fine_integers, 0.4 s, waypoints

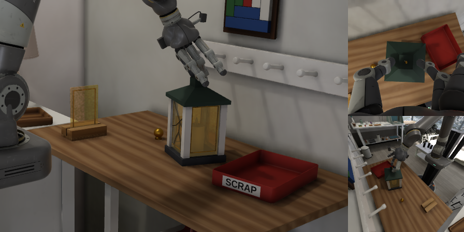R 695 2 265, 46 -17 -87, -34 -94 0, 56, tips 0 -41 176, 30 124 157, 0 38 177, -30 124 157. Camera -472 -1190 561, 65 72 -25, 75 -66 4
69514,199,26494,29090,-5023,7670,5615,0,-4101,17563,3034,12415,15710,0,3844,17742,-3034,12442,15679

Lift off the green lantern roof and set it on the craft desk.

69553,168,24735,29079,-4986,7713,5567,0,-4063,17557,3034,12421,15702,0,3855,17735,-3034,12449,15671
